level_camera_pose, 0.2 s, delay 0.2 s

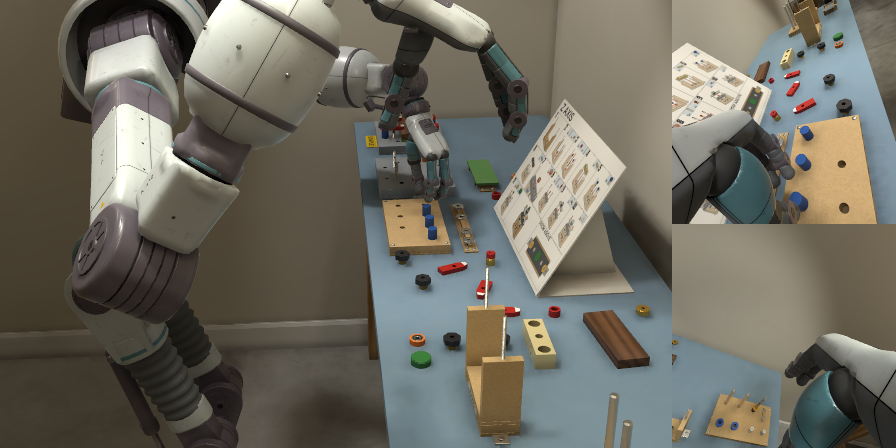R 120 344 1015, 1 100 1, 97 -1 -24, 119, tips 21 -14 152, 30 130 154, 6 130 155. L 176 812 1905, -1 100 1, -52 -1 85, 26, tips 21 -35 153, 33 -81 155, 9 -82 155. Base. Camera 1696, -1 42 91, 100 3 0
R530586504501600501597499476119t500500500i500500500m500500500 L544703726499600501448499585026t500500500i500500500m500500500 B500500500

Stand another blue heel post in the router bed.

L544708727499600500448499585026
